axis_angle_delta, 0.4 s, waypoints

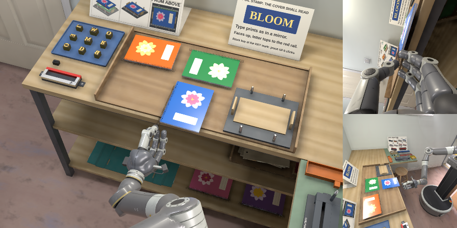R 756 -7 21, 100 -1 0, 0 -21 -98, 7, tips 0 -14 175, 30 6 176, 0 16 179, -30 6 176. Base. Camera -32 -344 1303, 56 19 -81, 32 -95 -1

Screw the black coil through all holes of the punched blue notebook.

position: -0.1 0.1 0.0; rotation: -0.99 0.11 0.08 1.3; gripper: 0.9; thumb: 0.0 -0.2 0.0; index: 0.0 0.2 0.0; middle: 0.0 0.2 0.0; ring: 0.0 0.2 0.0
base: 0.0 0.0 0.0
